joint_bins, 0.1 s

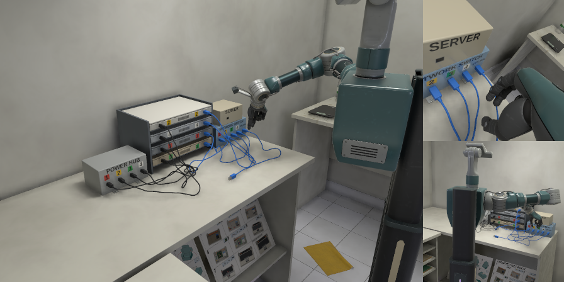R joints 106 67 -123 107 -127 84 -49, 524 -401 116, 19 3 -98, 16 -99 0, 24, tips 15 27 124, 24 67 125, 6 66 125, -10 40 64, -22 39 58. Torso joints 723. Base. Camera 18 971 639, 42 -82 -38, -89 -45 -1

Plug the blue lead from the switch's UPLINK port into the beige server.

130 131 129 140 123 125 119 64 128 128 128 128 128 128 128 128 128 128 128 128 128 128 128 128 128 128 128
